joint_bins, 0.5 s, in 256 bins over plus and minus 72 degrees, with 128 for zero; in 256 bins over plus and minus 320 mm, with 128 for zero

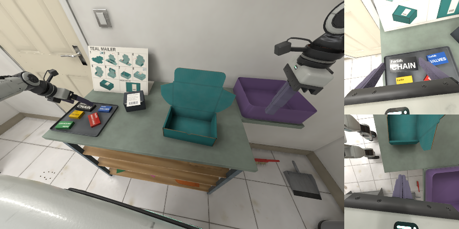R joints 110 42 -99 84 104 -96 -39, 515 -253 226, 0 0 -100, 99 -17 0, 0. L joints 71 75 -84 50 108 -49 -28, 530 689 51, 50 4 -86, 7 -100 0, 122. Torso joints 387. Base. Head 14 47. Camera 147 19 516, 66 16 -73, 24 -97 0

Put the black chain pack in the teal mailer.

128 128 128 128 128 128 128 10 124 127 129 127 132 130 122 243 128 128 128 128 128 128
